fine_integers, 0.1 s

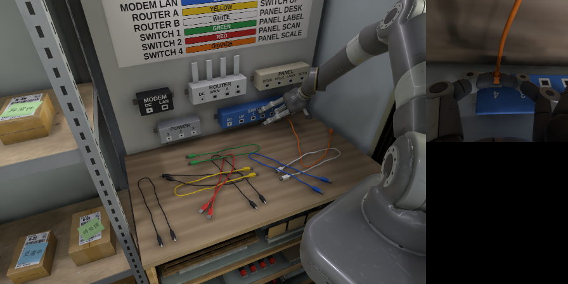R 717 -426 73, 56 -7 -82, 20 98 5, 7, tips 0 -17 157, 30 126 155, 0 14 159, -30 126 155. Base. Camera 2 438 711, 68 -44 -59, -56 -82 -4
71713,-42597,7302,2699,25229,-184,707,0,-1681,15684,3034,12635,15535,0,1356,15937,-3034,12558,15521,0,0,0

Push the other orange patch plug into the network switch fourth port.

72611,-42782,7693,2717,25154,-194,0,0,198,14459,3034,12663,15508,0,-1661,13843,-3034,12832,15241,-8,0,-2
